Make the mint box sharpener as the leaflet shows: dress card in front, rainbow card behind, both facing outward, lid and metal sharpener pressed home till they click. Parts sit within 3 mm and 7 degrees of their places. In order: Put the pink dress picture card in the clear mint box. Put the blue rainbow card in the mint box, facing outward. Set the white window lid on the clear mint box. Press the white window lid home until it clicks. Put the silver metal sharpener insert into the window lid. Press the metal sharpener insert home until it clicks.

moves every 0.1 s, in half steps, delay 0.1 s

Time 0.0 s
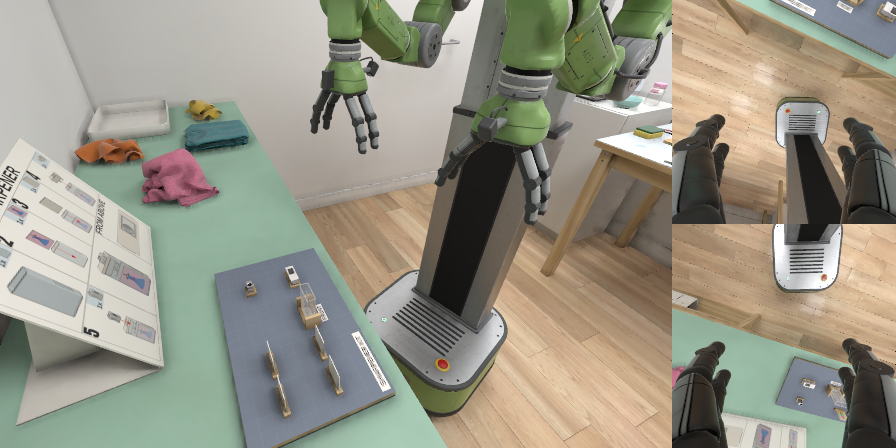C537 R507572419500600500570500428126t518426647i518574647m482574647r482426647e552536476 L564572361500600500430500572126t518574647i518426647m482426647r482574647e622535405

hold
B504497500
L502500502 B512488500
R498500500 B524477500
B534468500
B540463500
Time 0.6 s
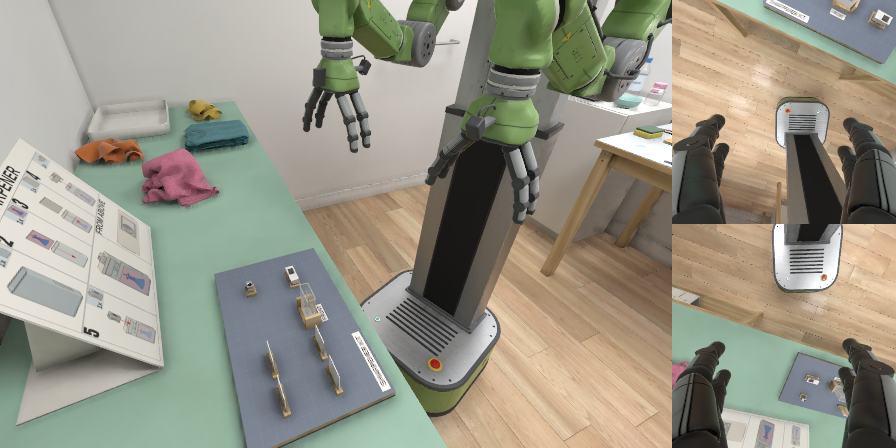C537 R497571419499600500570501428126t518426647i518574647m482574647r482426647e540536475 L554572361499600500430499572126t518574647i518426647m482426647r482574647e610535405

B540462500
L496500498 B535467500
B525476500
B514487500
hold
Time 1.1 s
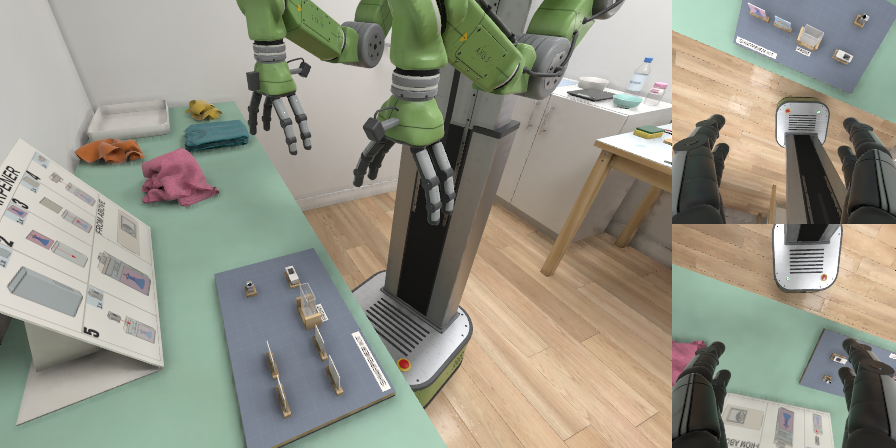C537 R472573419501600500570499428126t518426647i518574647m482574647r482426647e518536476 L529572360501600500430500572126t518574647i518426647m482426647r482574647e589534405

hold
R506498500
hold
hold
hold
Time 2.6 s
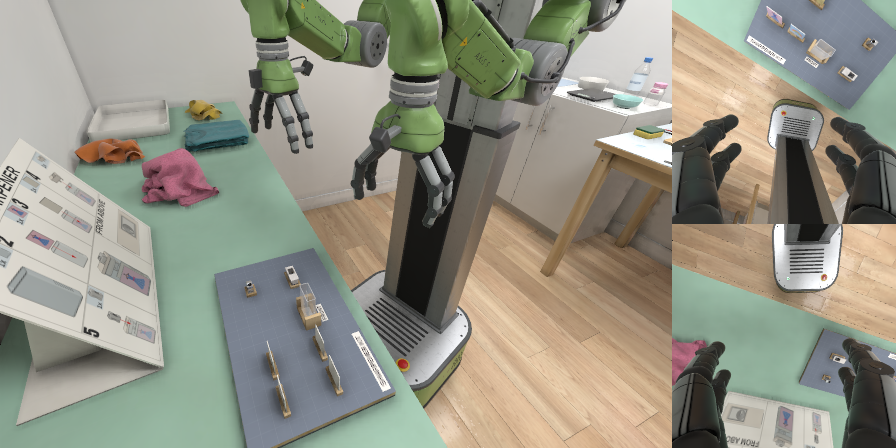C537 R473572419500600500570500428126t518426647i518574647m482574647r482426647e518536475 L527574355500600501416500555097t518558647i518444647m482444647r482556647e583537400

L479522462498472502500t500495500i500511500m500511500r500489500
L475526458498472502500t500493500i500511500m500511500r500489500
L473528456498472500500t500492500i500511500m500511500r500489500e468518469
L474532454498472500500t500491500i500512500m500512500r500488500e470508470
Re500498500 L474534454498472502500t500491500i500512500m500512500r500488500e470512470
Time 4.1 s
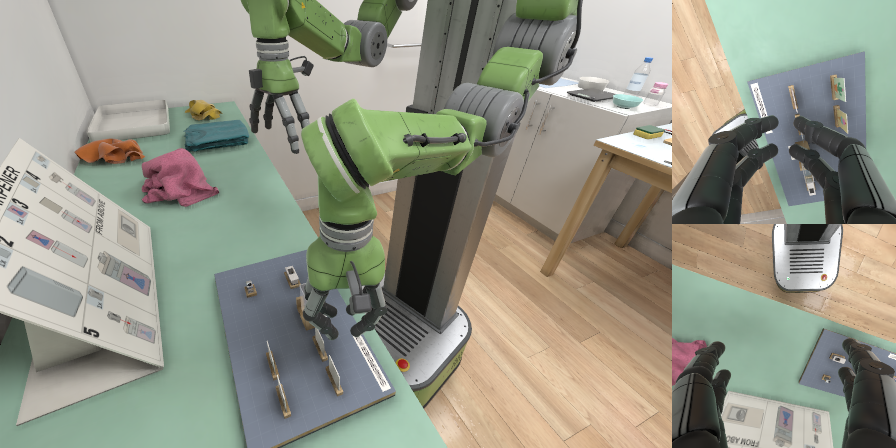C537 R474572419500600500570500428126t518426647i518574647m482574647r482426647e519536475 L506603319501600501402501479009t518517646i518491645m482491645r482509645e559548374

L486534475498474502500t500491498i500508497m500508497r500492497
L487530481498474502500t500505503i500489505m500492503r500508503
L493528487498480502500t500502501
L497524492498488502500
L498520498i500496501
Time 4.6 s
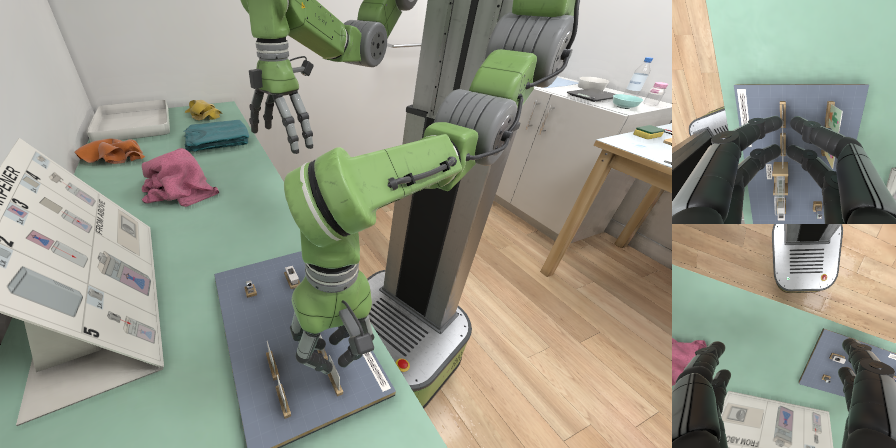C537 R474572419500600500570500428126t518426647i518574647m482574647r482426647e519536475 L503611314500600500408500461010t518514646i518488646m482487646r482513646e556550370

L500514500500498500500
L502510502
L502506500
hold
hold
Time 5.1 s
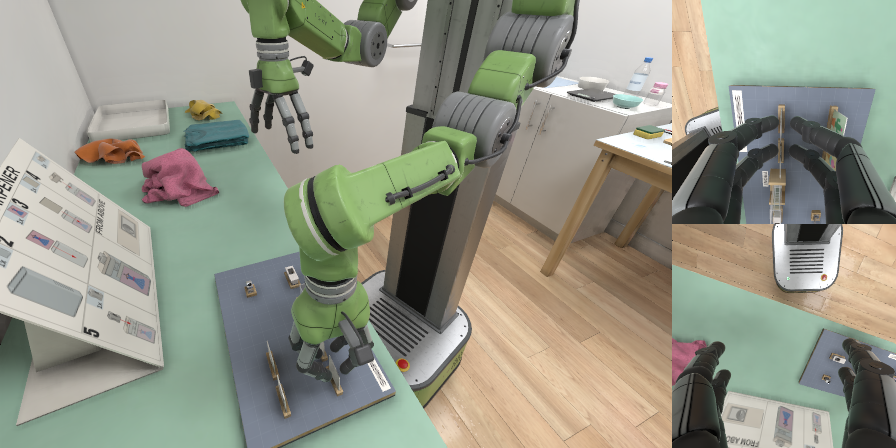C537 R474572419500600500570500428126t518426647i518574647m482574647r482426647e519536475 L503614313500600500408500460012t518514646i518486647m482486646r482514646e556550370

hold
hold
hold
L502498504
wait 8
L504508500
L508518499
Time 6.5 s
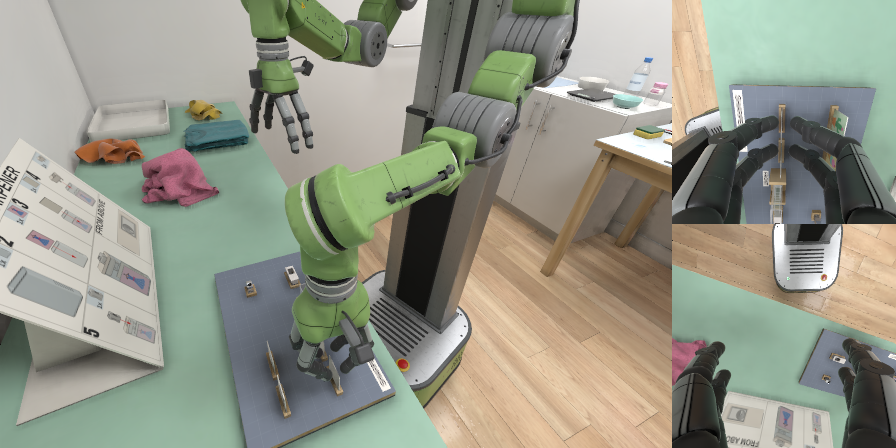C537 R474572419500600500570500428126t518426647i518574647m482574647r482426647e519536475 L504614314500600500408500460012t518514646i518486647m482486646r482514646e556550370

L508518499
L504512500
L500506500
hold
hold
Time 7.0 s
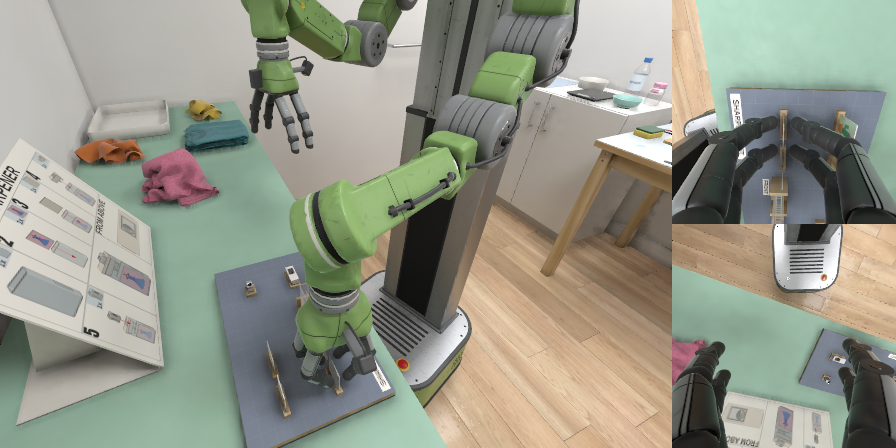C537 R474572419500600500570500428126t518426647i518574647m482574647r482426647e519536475 L504618313500600500408500460012t518514646i518486647m482486646r482514646e556551370

Lt500498500i500503500m500502500r500498500
Lt500496500i500505500m500505500r500495500
Lt500496500i500505500
Lt500496500i500505500m500505500r500495500
Lt500496500i500505500m500505500r500495500
Lt500496500i500505500m500505500r500495500
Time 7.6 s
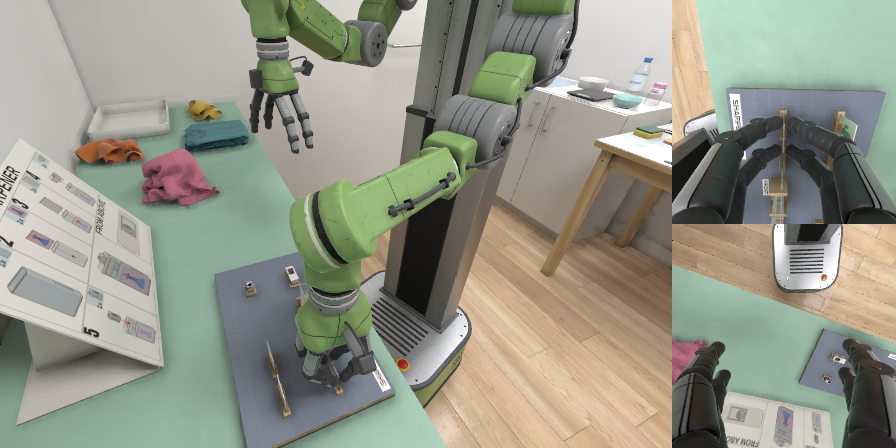C537 R474572419500600500570500428126t518426647i518574647m482574647r482426647e519536475 L504618313500600500408500460000t518509646i518492647m482492647r482508647e556551370

Lt500496500
Lt500498499i500504498m500504498r500496498
L502500502t500495497i500509495m500508495r500492495
Lt500492495i500514492m500513493r500487493
hold
L502496502i500512494
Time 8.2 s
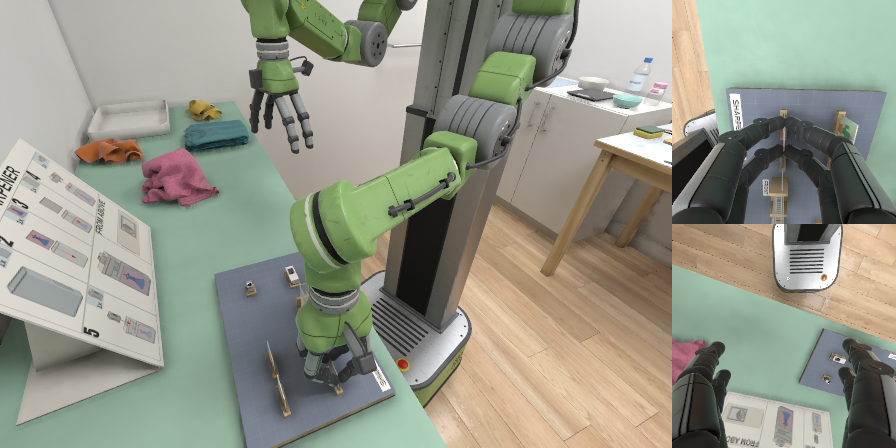C537 R474572419500600500570500428126t518426647i518574647m482574647r482426647e519536475 L504618313500600500408500460000t518507646i518495646m482494646r482506646e556551370

L502486502
L500472500
L500456500
L500442504
L497436518500504500500
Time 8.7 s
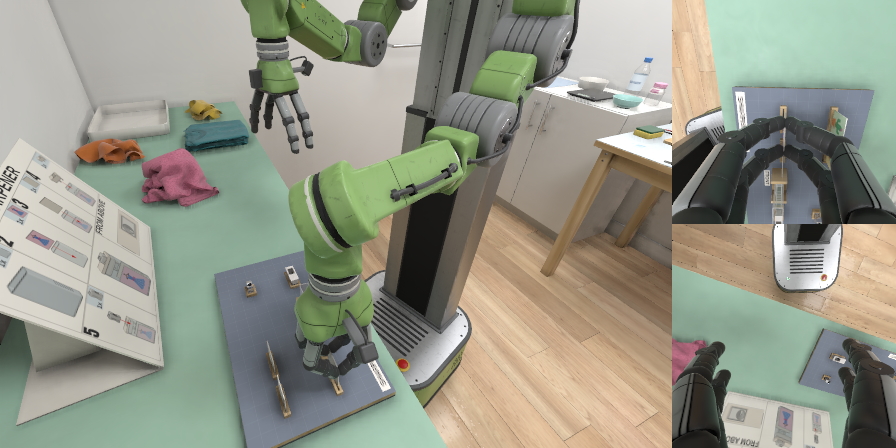C537 R474572419500600500570500428126t518426647i518574647m482574647r482426647e519536475 L504610314500600500408500460000t518507646i518495646m482494646r482506646e557549371

L489438533500508500500
L479452557500514500500
L470464576500518498500
L467482588500522498500
L465494591502522500500
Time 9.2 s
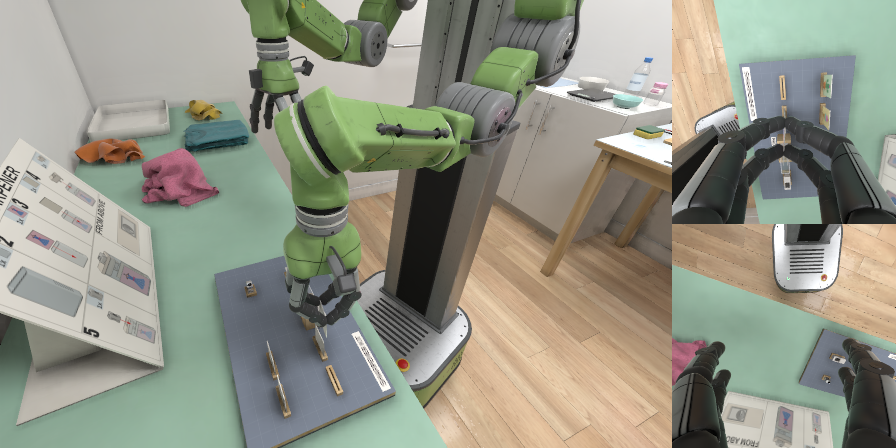C537 R474572419500600500570500428126t518426647i518574647m482574647r482426647e518536475 L498598329500600499404500472000t518507646i518495646m482494646r482506646e557548378

L469502584502520500500
L475504568502516500500
L485506543502510500500
L494508522500506500500
L499506508500502500500
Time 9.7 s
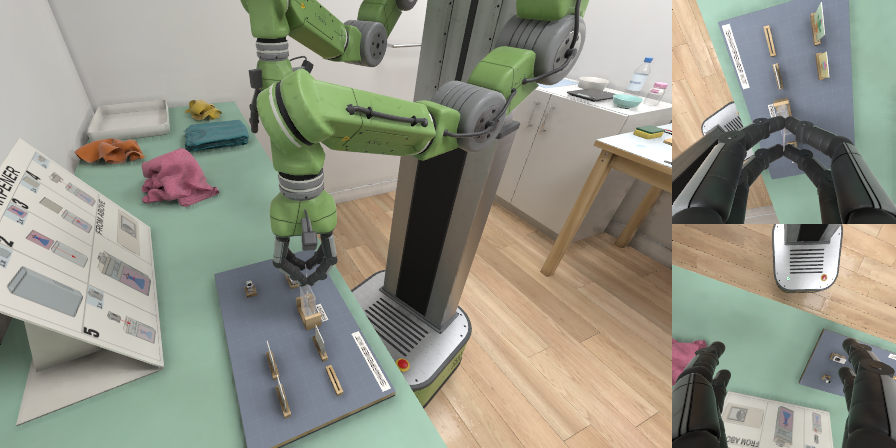C537 R473572419500600500570500428126t518426647i518574647m482574647r482426647e518536475 L492600343500600499401500484000t518507646i518495646m482494646r482506646e557550384

L500504502
hold
L502500500
hold
hold
L504500502
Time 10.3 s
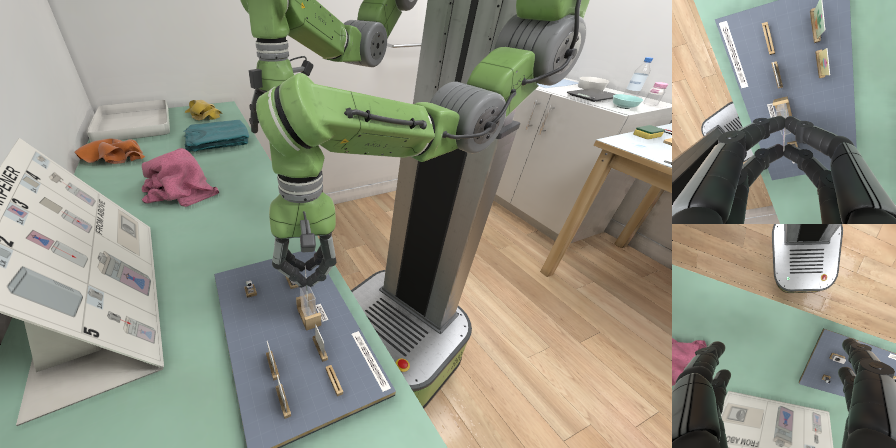C537 R474572419500600500570500428126t518426647i518574647m482574647r482426647e518536475 L492600344500600500401500484000t518507646i518495646m482494646r482506646e557550384

L506502502
L506504502
L504508502
L502510502500496500500
L502510500500492500500
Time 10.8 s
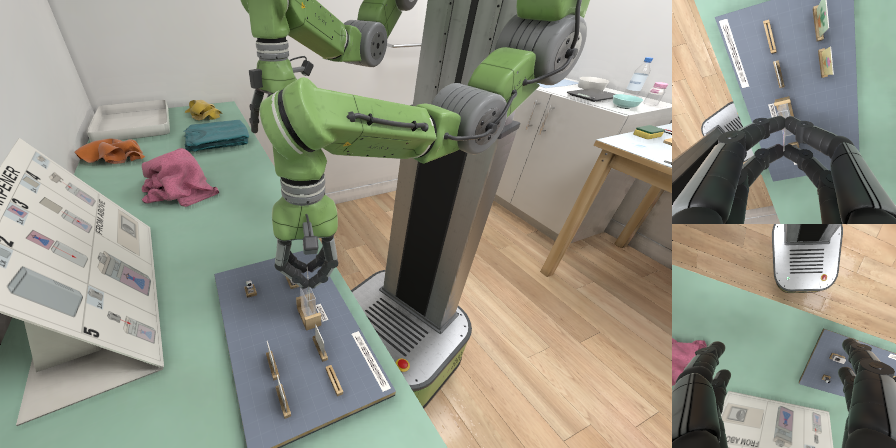C537 R474572419500600500570500428126t518426647i518574647m482574647r482426647e518536475 L493602344500600500401500483000t518507646i518495646m482494646r482506646e558551385

L502498500500500500500
L502498502
hold
hold
hold
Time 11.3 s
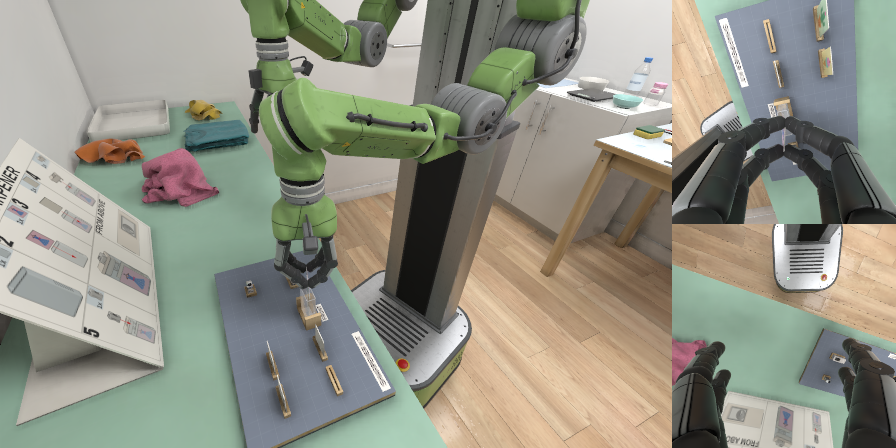C537 R473572419500600500570500428126t518426647i518574647m482574647r482426647e518536475 L493602344500600500401500483000t518507646i518495646m482494646r482506646e558551385

hold
hold
L502496500
L502492500
hold
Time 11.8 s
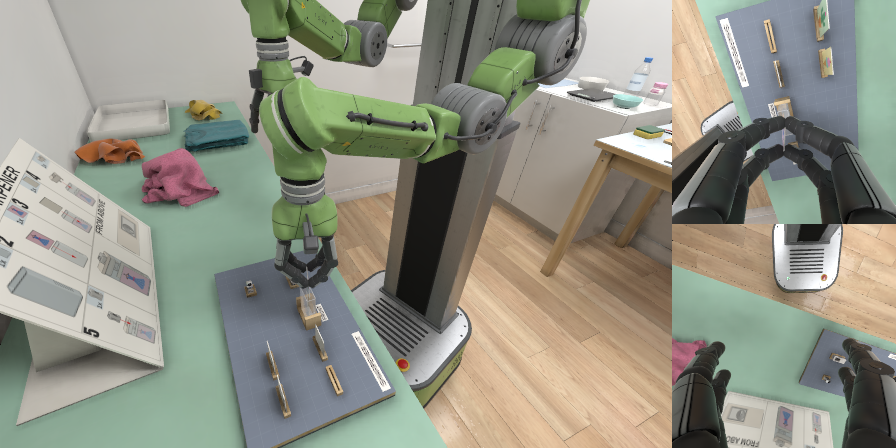C537 R474572419500600500570500428126t518426647i518574647m482574647r482426647e518536475 L493601344500600500401500483000t518507646i518495646m482494646r482506646e558551385

hold
hold
L500498502500504500500
L496500502500510500500
L496502500500510500500
L498506500500506500500
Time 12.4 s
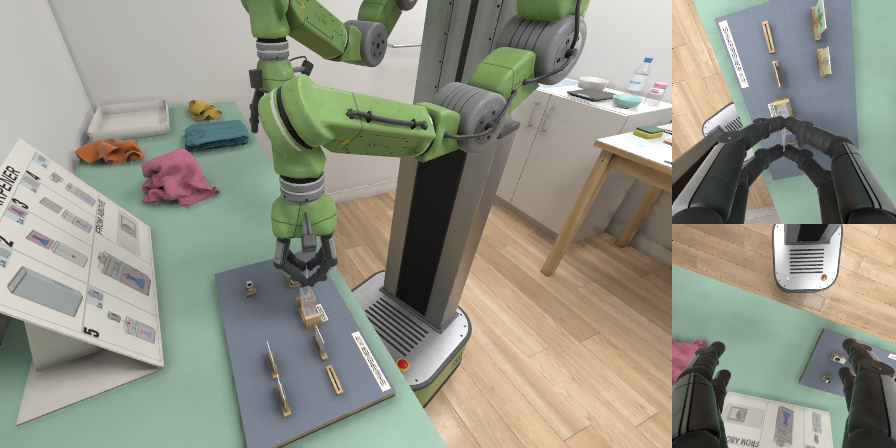C537 R474572419500600500570500428126t518426647i518574647m482574647r482426647e518536475 L492601344500600500401500488000t518507646i518495646m482494646r482506646e557550384

L500508500500500500500
L504510502500494502500
L506510502500486502500
L508510505500478500500
L506508502500474500500
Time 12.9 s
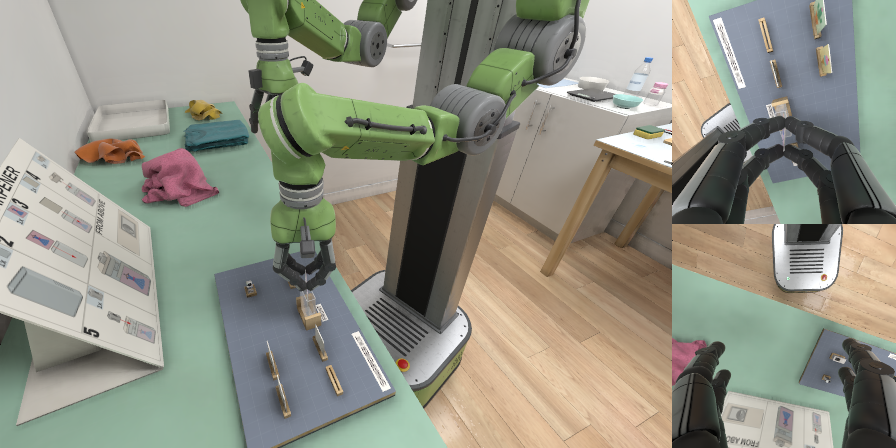C537 R474572419500600500570500428126t518426647i518574647m482574647r482426647e518536475 L493604344500600500402500482000t518507646i518495646m482494646r482506646e558552385

L506508502500474500500
L506510502500476500500
L506510502
L504508502500494500500
L502508502
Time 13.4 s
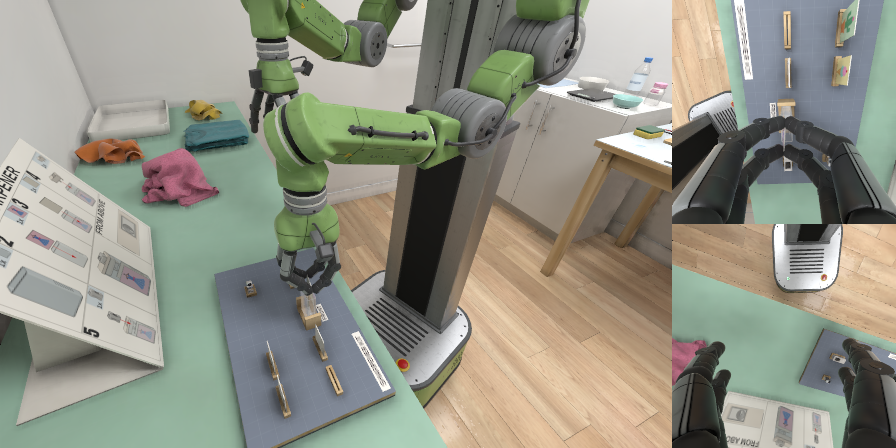C537 R473572419500600500570500428126t518426647i518574647m482574647r482426647e518536475 L494606344500600500407500465000t518507646i518495646m482494646r482506646e559553385

L502510502
L502498500
L504498500
hold
L502500502
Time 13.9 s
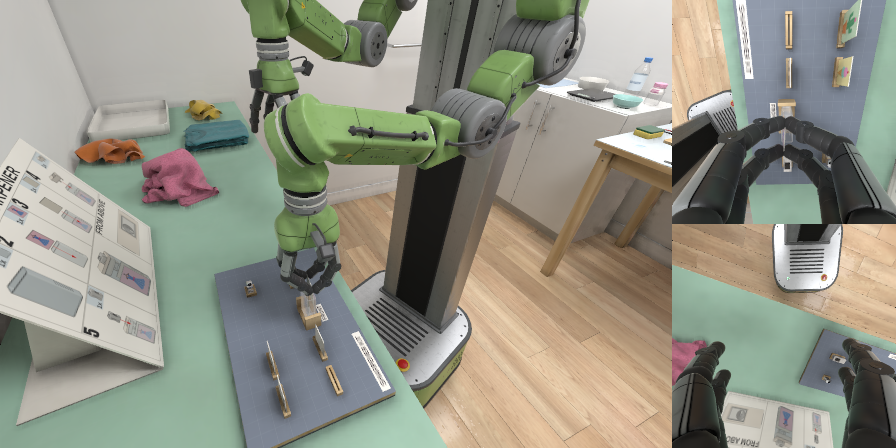C537 R473572419500600500570500428126t518426647i518574647m482574647r482426647e518536475 L494606344500600500407500464000t518507645i518495646m482494646r482506646e559553385

hold
hold
L504498502500502500500
L504496502500504500500
L500492500500512500500
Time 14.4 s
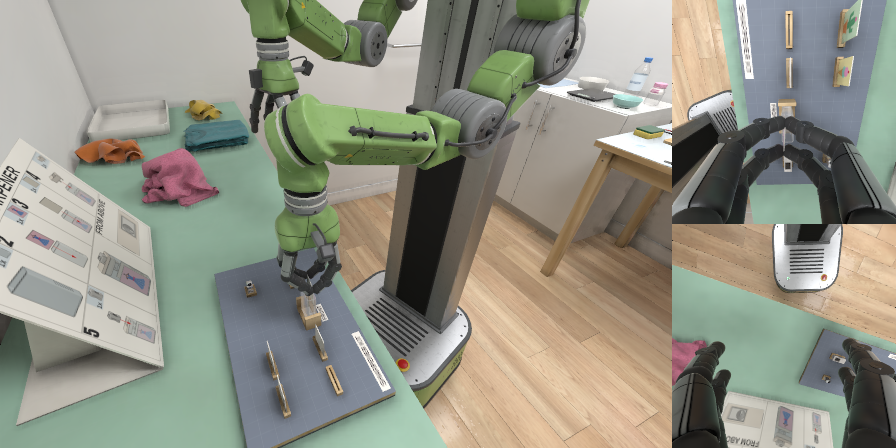C537 R474572419500600500570500428126t518426647i518574647m482574647r482426647e518536475 L494606345500600500406500465000t518507645i518495646m482494646r482506646e559553385

L498488500500522500500
L496486498500528500500
L494486498500530500500
L496488500500524500500
L498488500500516500500
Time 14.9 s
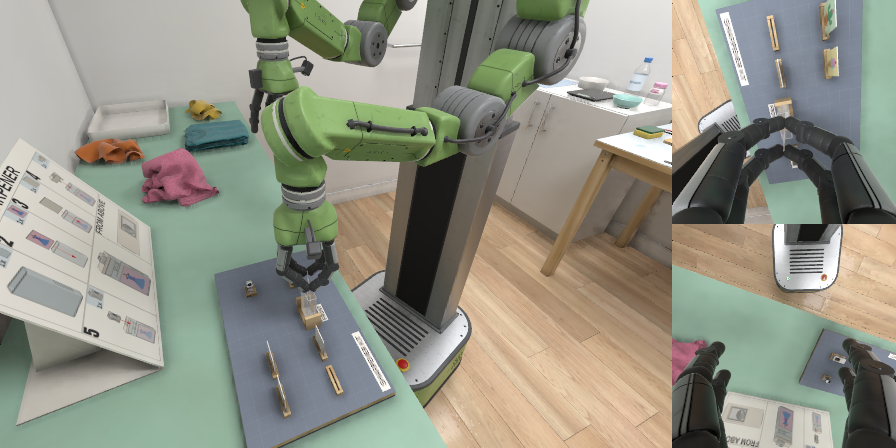C537 R474572419500600500570500428126t518426647i518574647m482574647r482426647e518536475 L493603344500600500401500485000t518507645i518495646m482494646r482506646e557551385

L500488500
L502488500
hold
hold
hold
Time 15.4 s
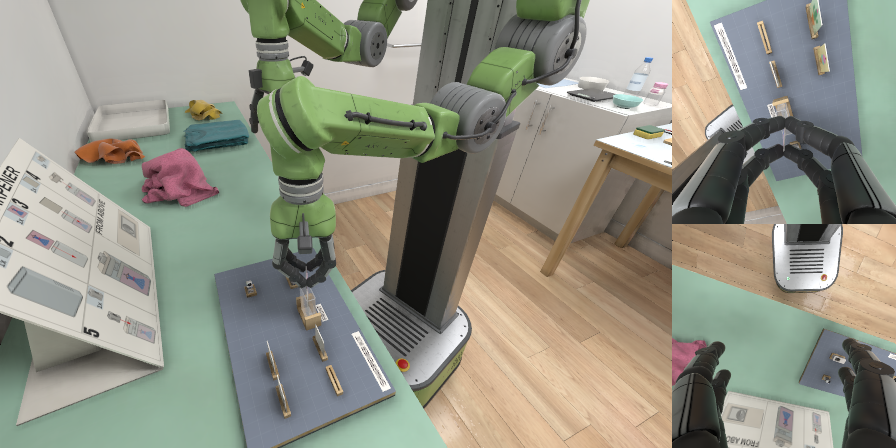C537 R474572419500600500570500428126t518426647i518574647m482574647r482426647e518536475 L493601344500600500401500490000t518507645i518495646m482494646r482506646e557550384

L500496502
hold
L502496500i500511495
L502498500
hold
hold
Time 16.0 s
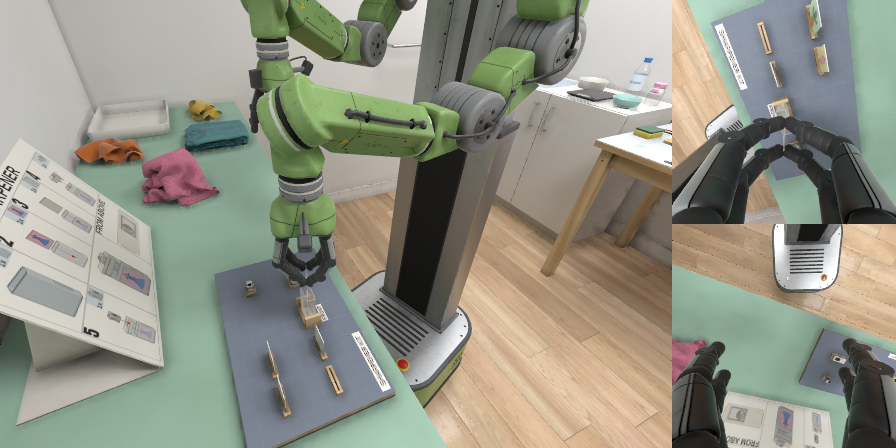C537 R474572419500600500570500428126t518426647i518574647m482574647r482426647e518536475 L492601344500600500401500490000t518507645i518495646m482494646r482506646e557550384

L502500502500496502500
L502500500500490502500
L504502500500488500500
L502506500
L502510500500496500500
L504510502500494500500
